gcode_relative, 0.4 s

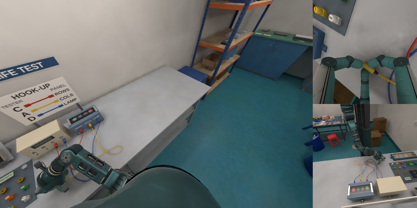R 65 504 22, -32 27 -91, 68 -61 -42, 13, tips 0 -13 136, 14 8 137, -13 7 137. Base. Camera 108 15 682, 66 12 -74, 18 -98 0

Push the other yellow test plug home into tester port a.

G91 G1 X-9.8 Y5.4 Z-12.8 A0.3 B0.1 C-1.7 S0.0
M100 (thumb) 0.0 1.2 -0.2
M100 (index) -1.5 -1.0 -1.5
M100 (middle) 2.3 -1.4 -0.8
